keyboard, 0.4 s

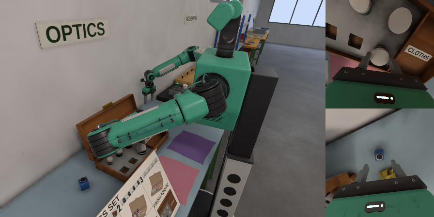R -69 700 1384, -1 100 0, 62 1 78, 68. L -79 759 902, 1 100 0, 24 0 97, 54. Base. Camera 829, 3 48 88, 100 -6 0

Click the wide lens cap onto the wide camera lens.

L> d1 f3 w1 x10
